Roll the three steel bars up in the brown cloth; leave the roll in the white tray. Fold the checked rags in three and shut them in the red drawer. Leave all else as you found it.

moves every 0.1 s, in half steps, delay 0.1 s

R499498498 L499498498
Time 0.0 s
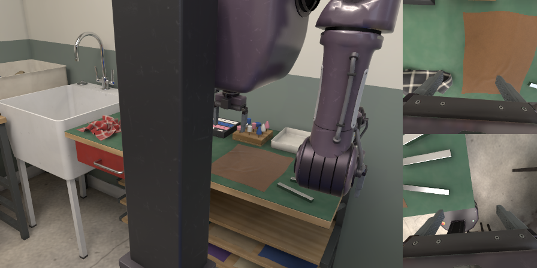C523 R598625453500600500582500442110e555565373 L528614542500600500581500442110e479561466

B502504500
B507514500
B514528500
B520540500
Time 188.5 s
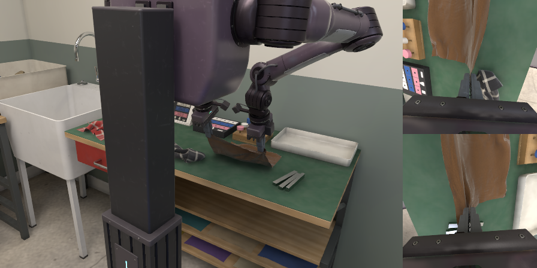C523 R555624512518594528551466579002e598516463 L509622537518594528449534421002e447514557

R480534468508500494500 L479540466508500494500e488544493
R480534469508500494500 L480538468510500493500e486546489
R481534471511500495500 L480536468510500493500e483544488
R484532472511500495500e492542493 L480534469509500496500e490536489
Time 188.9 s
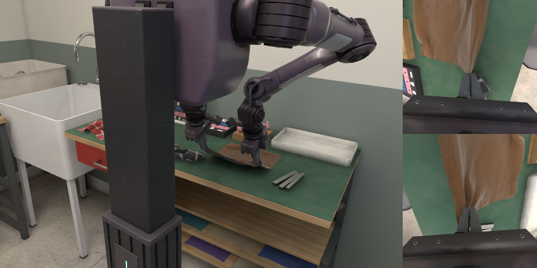C523 R551632505522592534549460577002e595523464 L504631530522591534451541423002e444525555

R484530472509500496500e497546484 L481534471509500496500e510524493
R486528476508500494500 L486532471508500494500
R489526477508500494500 L488528475508500494500
R488520481509500496500 L488522481508500494500
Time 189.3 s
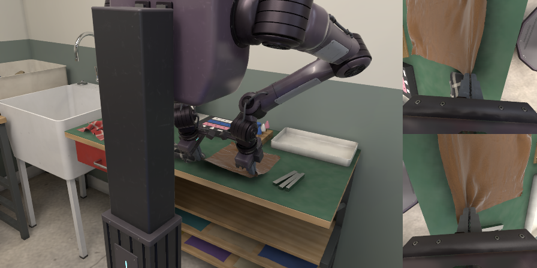C523 R547639500526588540548452574002e593532462 L500639523525588540453547426002e446531553

R491516487507500496500 L490518485506500495500
R495510489 L493512490
R496506493502500499500 L496506493502502499500
R497502495502500499500 L497502495
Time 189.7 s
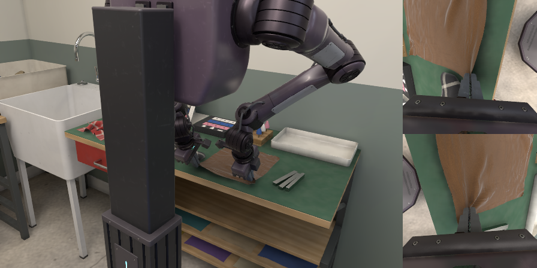C523 R545643497528585544546448572002e591535463 L498643520528585544454552428002e455532552

L498500496502500499500
hold
hold
R499498498500500500514 L499496498500500500514
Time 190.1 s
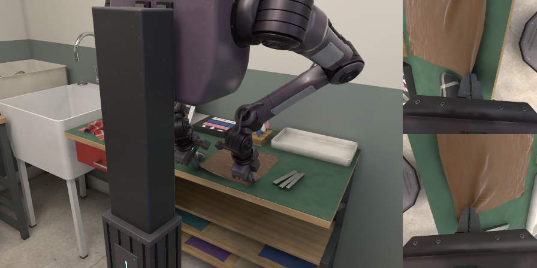C523 R545643496529585545546447571002e590536463 L498644520529585545454553429002e457532552

R500494500500500500516 L499494498500500500516
R499492498 L499494498
R499494498 L499494498
hold
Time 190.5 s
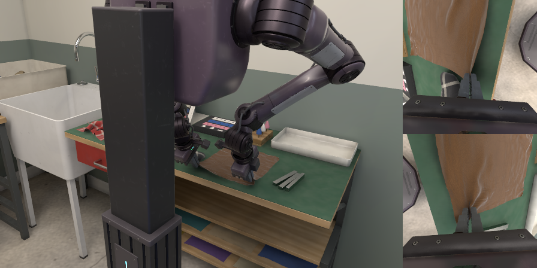C523 R545643496528585544546447571013e591536463 L498643520529585545454553429003e456532552

hold
hold
R498496496 L498496496
R496492493 L496492493
R494488487 L494488487
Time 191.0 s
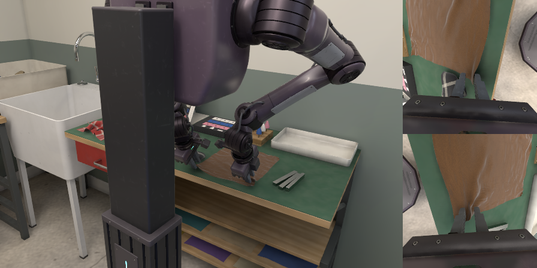C523 R545642496528585544546447571018e591536463 L498642520529585545454553429018e456532552

R490484485 L492484484
R490480485499504503500 L490482485499500503500
R491478487498508505503 L490480485496500504500
R495476489495512512500 L493478486489500505500
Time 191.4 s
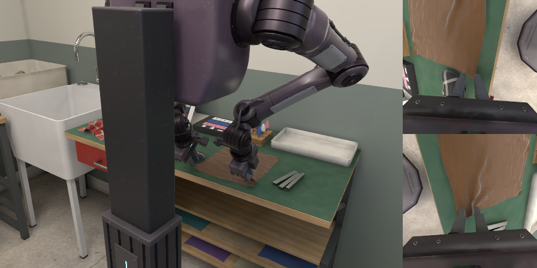C523 R543639494528585544547448571018e593537460 L496639517528585544454553429018e453532553

R496476493492516515500 L496474491486500507500
R502478495493522517500 L497476499487500509500
R508480498493526517500e515502472 L496480502487500511500
R515486499493528517500 L495484503487500509500
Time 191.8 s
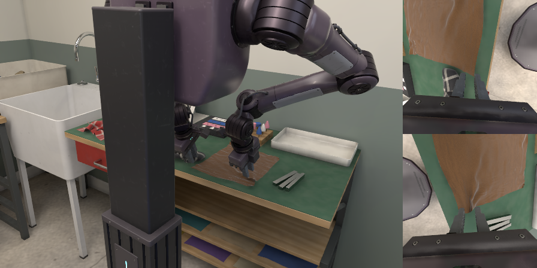C523 R543634492523591535564459565021e598540450 L495634516523591535451542424018e432535550

R524494499494530514500 L495488507490500507500
R530500498496532511500 L495494509492500506500
R533502499498534510500 L492496506492500506500e485502496
R535502498498534510500 L492496506494500505500
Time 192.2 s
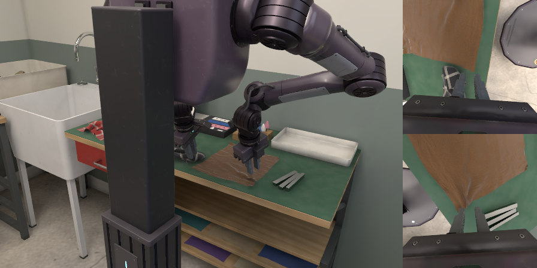C523 R548632492521594527579468552021e600540446 L494632517518594528449533421018e428536549

R535502498498534510500 L492496506493500504500
R533504499498532510500 L493496508493498504500
R533504499497532508503e507494488 L490498507494498505500
R535504498497534508500e508492489 L490498507492500506500
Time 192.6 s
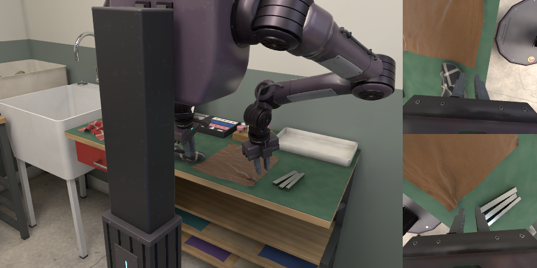C523 R556634493519596519593476527021e602540440 L492631519514597522448526419018e425534548

R534502501498534510500 L493496508492500506500
R533502499496534511500 L493496508493500504500
R533502499496532511500 L492496506493500504500
R533504499497532508500 L490496507494500505500
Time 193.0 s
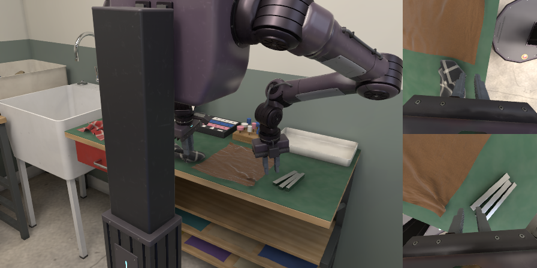C523 R564634493516598512599484502024e604539436 L490630521510598516447519417018e424532549

R533504499497534508500 L492496506494500505500
R531502500498534510500 L492496506492500506500
R533502499498532510500 L490496507491500504500
R533502499498532510500 L490496507493500504500
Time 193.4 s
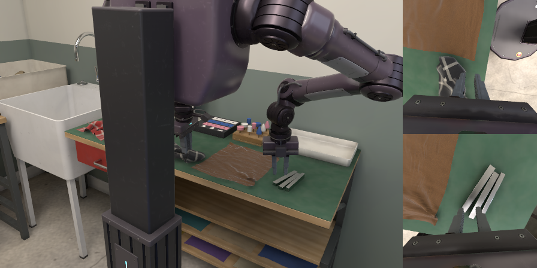C523 R571635493512599507597489480024e605539434 L489630523507599511447513416018e423531549

R531502500498534510500 L492496506494500505500
R531502500497534508500 L492496506494500505500
R531502500497532508500 L493496508493500504500
R530502501498530510500 L493498508493500504500
